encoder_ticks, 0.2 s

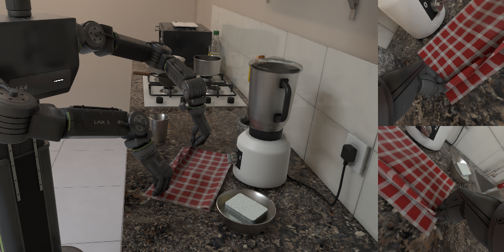R joints 77 7 -103 84 50 -63 72, 511 87 26, -13 -4 -99, 94 32 -14, 0, tips 12 37 105, 19 44 106, 3 40 106, -11 38 102, -23 40 91. L joints 20 74 -36 108 63 -71 49, 414 381 28, -39 -17 -90, -86 -29 42, 0, tips 12 -37 105, 19 -45 106, 4 -42 106, -11 -39 102, -24 -40 91. Torso joints 824. Camera 1042 -517 569, -54 74 -40, 80 60 5
2928,2129,875,3006,2616,1336,2867,0,12,37,105,19,44,106,3,40,106,-11,38,102,-23,40,91,2270,2889,1644,3281,2761,1236,2606,0,12,-37,105,19,-45,106,4,-42,106,-11,-39,102,-24,-40,91,824

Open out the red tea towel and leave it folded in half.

2927,2140,873,3038,2605,1323,2887,0,18,72,84,15,20,94,4,29,100,-11,38,102,-23,41,91,2270,2889,1644,3282,2761,1236,2607,0,18,-73,84,16,-21,95,4,-32,100,-11,-39,102,-23,-40,91,824
